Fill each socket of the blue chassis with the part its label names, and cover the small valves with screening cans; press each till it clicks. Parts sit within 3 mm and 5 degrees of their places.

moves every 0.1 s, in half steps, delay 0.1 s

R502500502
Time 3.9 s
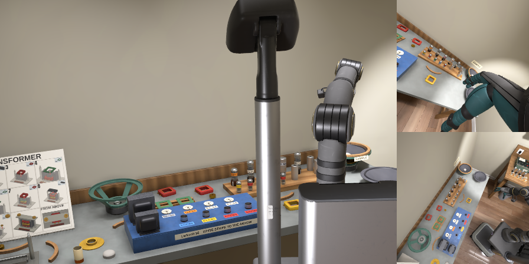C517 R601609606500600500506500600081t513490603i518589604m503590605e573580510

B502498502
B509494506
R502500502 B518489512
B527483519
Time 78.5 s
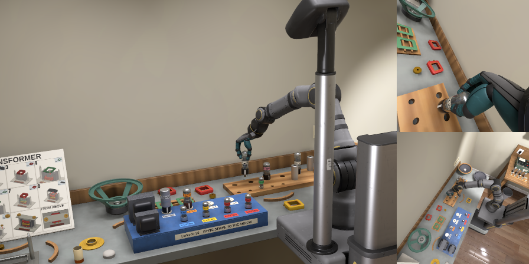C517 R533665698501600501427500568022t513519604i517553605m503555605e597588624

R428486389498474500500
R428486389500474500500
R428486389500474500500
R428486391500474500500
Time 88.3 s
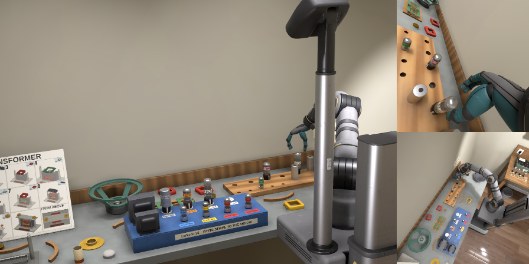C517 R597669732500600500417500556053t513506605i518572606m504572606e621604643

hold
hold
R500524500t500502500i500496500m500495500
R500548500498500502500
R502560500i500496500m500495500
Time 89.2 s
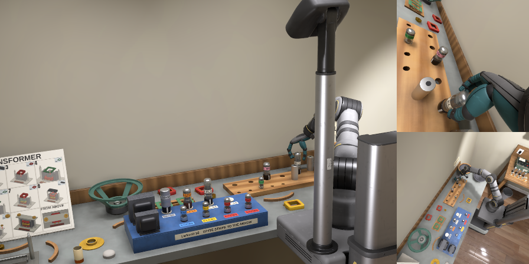C517 R597680732499600500417500556040t513510605i517563606m504562606e623608646

Rt500503500i500494500m500494500
Rt500504499i500494499m500494499
Rt500505499i500494499m500494499
Rt499506500i500494500m500494500
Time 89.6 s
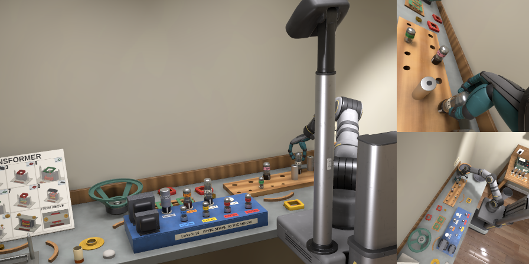C517 R597680732499600500417500556028t513514604i517556605m504554605e623608646

R500494500t499505500i500496500m500495500
R500474500t499500500i500496500m500501500
R498448500i500495500
R490412495500502500500t500503500i500499500m500498499
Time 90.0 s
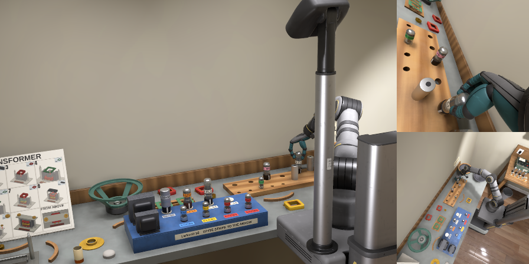C517 R597676732499600500417500556025t512515605i517551605m504554606e622607645

R475392484500504500500t501508499i500499499m500496499
R448392468500508500500t501512498i500497498m500494498
R422414451500510500500i500496499
R401446439500510500500t499501501i500501501m500499501
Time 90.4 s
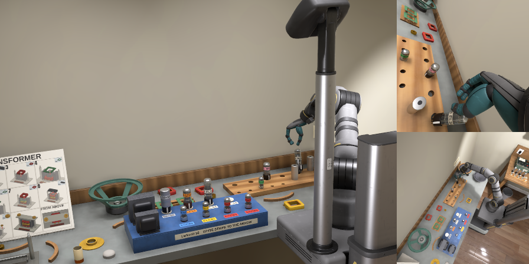C517 R589658727500600500419500559011t513525603i517548604m504549604e618597637

R389472434500510500500t499501501i500499501m500497501
R383492430498510500500t499502501i500498501
R381500428498512500500t500505500i500496500m500495500
R381504428500512500500t500505500i500495500m500495500
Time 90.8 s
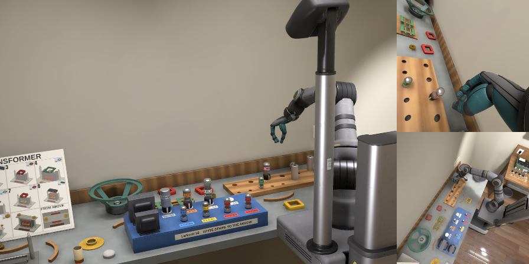C517 R569655715500600500424500564007t513527604i517547605m504546605e610589627

R383504428500512500500t500505500i500495500
R383504428500512500500t500505500
R384504426500512500500t500505500
R388504420500512500500t500505500
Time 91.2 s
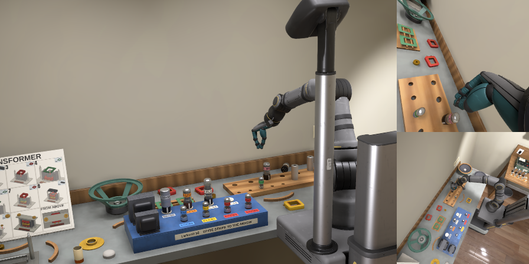C517 R548656702500600500429500570000t513532604i518542606m504542605e602585619

R393504413500512502500
R405504405500512502500t501504498i500496498m500498499
R414504396498510502500t501504498
R426504385498510500500i500496499
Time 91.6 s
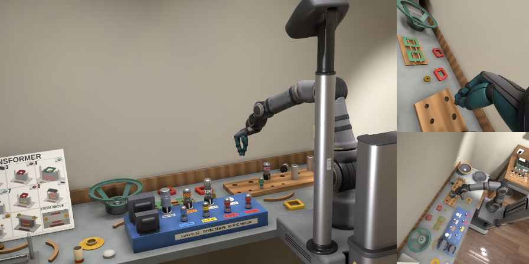C517 R530657685500600500434500575000t513534604i518542605m504541605e598583611

R437504378498510500500
R451506373500512500500
R461508375500510500500
R470516388500508500500
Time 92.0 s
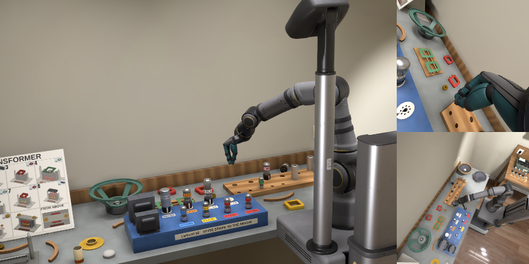C517 R520658663500600500438500579000t513534604i518542605m504541605e598581602

R478524411498506500500
R486530447
R494528476
R500522496
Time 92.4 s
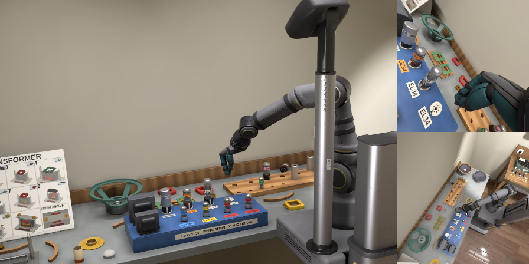C517 R517662651500600500440500580000t513534604i518542605m504541605e598580599

R502514500
R502508502
hold
hold
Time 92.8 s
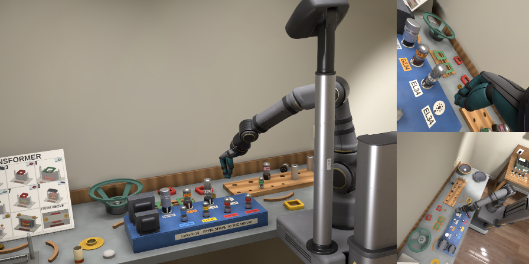C517 R517664650500600500440500580000t513534604i518542605m504541605e597581600

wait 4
R502498504
hold
hold
hold
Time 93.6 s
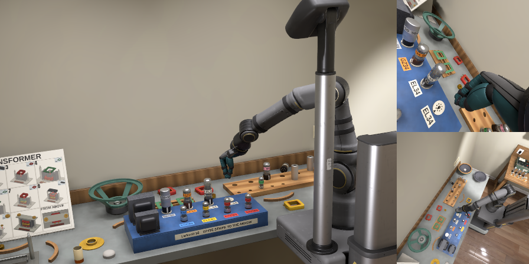C517 R517664651500600500440500580000t513534604i518542605m504541605e597581600

R505484508i499497499
R513474517t500498500i500504501m499506501
R531476542504496500500t500487501i500515501m499515501
R551490566506492500500t500480500i500523500m500523500
R566506587508486499500t500482500i500521499m500519500
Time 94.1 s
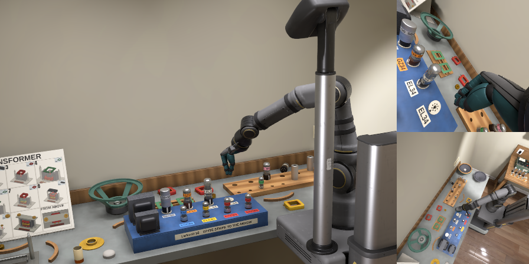C517 R520661655500600501440500580009t513528605i518549607m503550606e599580599

R573516599510484499500i500513499
R576520605512482499500m500505500
R578520605512482499500
R580520605512480499500
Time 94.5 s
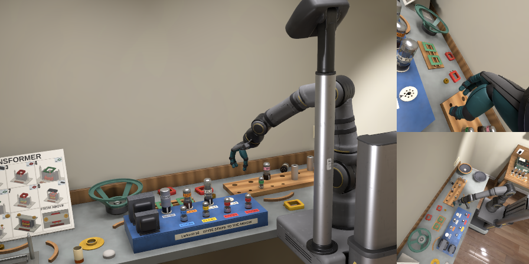C517 R532664672500600506432495573040t513513604i518566606m503566605e600581603

R580520605514480497500
R578520605514478497500
R576520603514478499500
R576520603514478499500
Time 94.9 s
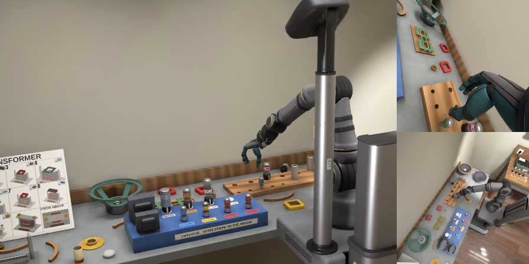C517 R546667691500599513424492564041t512513604i518566606m503566605e602583614

R578520603514478499500
R578520603516476499500
R578520603514478499500e558546578
R578520603514478499500e556552576
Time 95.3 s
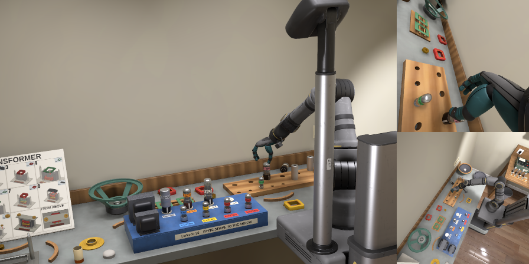C517 R558671707499598520417488554041t512513604i518566606m503566605e608587624

R578522603514480499500
R578522603514480499500
R578524603512482497500
R575530601512482497500
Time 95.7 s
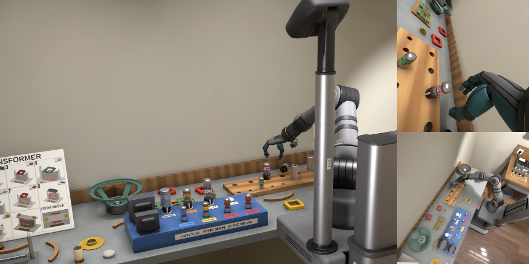C517 R573675728495596529410484540041t512513604i518566606m503566605e619600640

R571538597510484499500
R560548580510488499500
R544552557508492499500
R524546532
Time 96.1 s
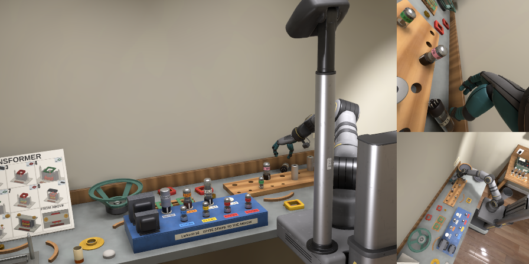C517 R584681743493594533406483531041t512513604i518566606m503566605e621613649

R511536513502498500500
R502522504
R500512500
R500504500
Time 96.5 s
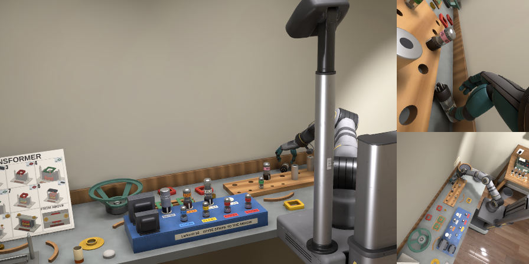C517 R587688747493594534406482528041t512513604i518566606m503566605e622621653

R500502500
hold
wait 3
R498500498
hold
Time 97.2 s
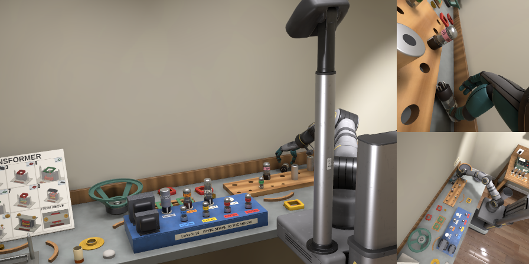C517 R587689747493594534406482528041t512513604i518566606m503566605e622621653

hold
hold
R502510502
R502520506
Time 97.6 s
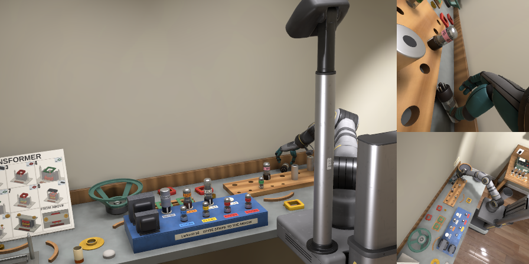C517 R587689747493594534406482528041t512513604i518566606m503566605e622621653

R501530510502502498500
R499534512
R499532512502504498500
R499530510
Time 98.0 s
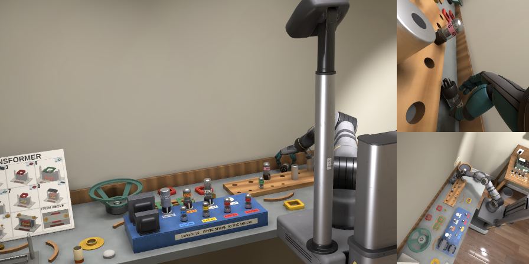C517 R587695748494593535406483529041t512513604i518566606m503566605e622625655

R499518508
hold
R500502500
hold
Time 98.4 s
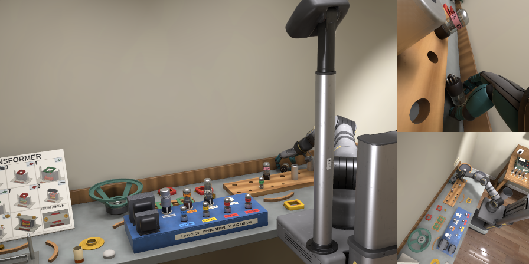C517 R587698749495593535406483530041t512513604i518566606m503566605e621628656

hold
Rt500503500i500496500m500497500
Rt500505500i500494500m500495500
Rt500505500i500494500m500495500
Rt500504500i500494500m500495500
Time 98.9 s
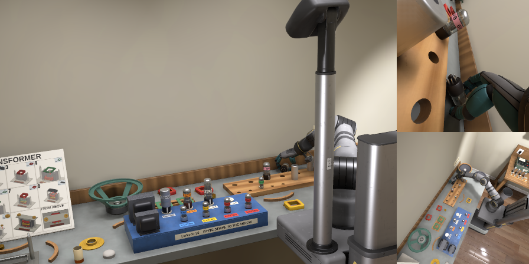C517 R587698749495593535406483530034t513516604i518562606m503563605e621628656

Rt500504500i500494500m500495500
Rt500504500i500494500m500495500
Rt500504500i500493500m500495500
Rt501500500i500498499m500499500
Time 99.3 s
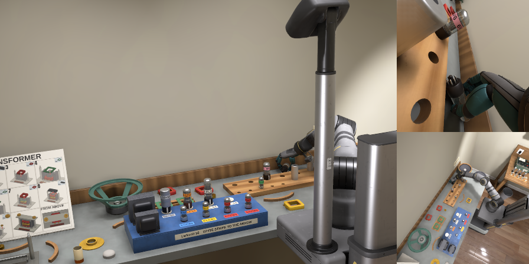C517 R587698749495593535406483530025t513519605i518556606m503558605e621628656

Rt500505499i499496498m500499499
Rt501509498i499494498m500498499
R500496500
R500478500t501509498
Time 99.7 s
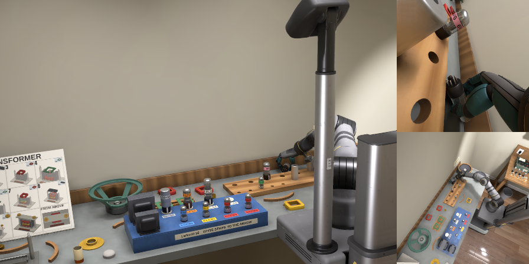C517 R587698749495593535406483530024t513519604i518555605m503557605e621628656

R498452500
R494422498500502498500t500508498
R485398493500506496500
R468390480499508492500
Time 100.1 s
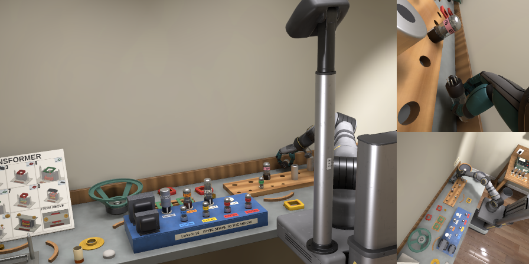C517 R586689749495593535406484531024t513520604i518555606m503557605e620620653

R450398468499510490500
R424426453499512488500
R406456445501514488500
R395486437501514486500
